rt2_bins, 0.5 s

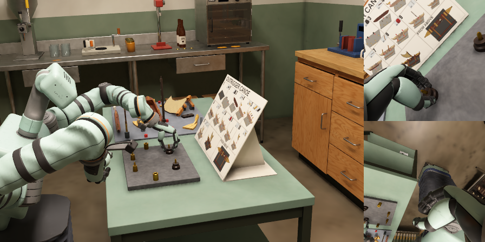R 403 -386 232, 31 93 -20, -43 -5 -90, 20, tips 13 23 105, 20 55 105, 5 56 105. L 625 122 39, 4 0 -100, -100 -1 -4, 17, tips 13 -24 105, 20 -52 106, 5 -55 105. Base. Camera 430 -1281 626, 17 93 -32, 98 -19 -5

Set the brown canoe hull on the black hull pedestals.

0 128 128 128 128 128 128 191 128 128 128 128 128 128 128 128 128 128 128 128 128 128 128 153 128 134 128 128 121 128 128 123 129 128 128 128
